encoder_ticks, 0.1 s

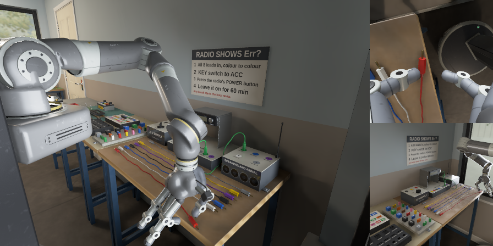R joints 10 81 -61 129 -57 -73 -79, 193 -354 879, 0 -1 -100, -75 66 0, 39, tips 0 -33 159, 30 125 157, 0 29 161, -30 125 157. Torso joints 923. Base. Camera -263 -508 1323, 90 32 -29, 34 -94 1
2167,2975,1356,3517,1399,1218,1148,39,0,-33,159,30,125,157,0,29,161,-30,125,157,923,0,0,2048

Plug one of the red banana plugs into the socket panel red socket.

2169,2976,1360,3511,1398,1224,1162,27,0,-31,158,30,124,157,0,18,160,-30,125,157,923,0,0,2048
